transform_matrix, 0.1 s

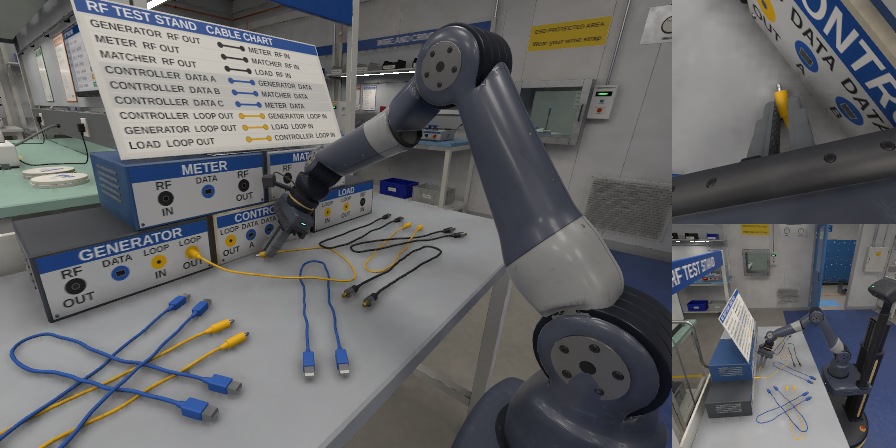R 650 15 19, 37 41 -83, 90 -40 20, 11. Base. Camera 86 426 319, 63 -71 -33, -74 -67 2
matrix: 0.249 0.896 0.368 0.650 0.821 -0.397 0.411 0.015 0.514 0.200 -0.834 0.019; gripper: 0.011
base: 0.000 0.000 0.000

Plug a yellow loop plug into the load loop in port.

matrix: 0.260 0.891 0.374 0.649 0.818 -0.409 0.406 0.013 0.514 0.200 -0.834 0.038; gripper: 0.000
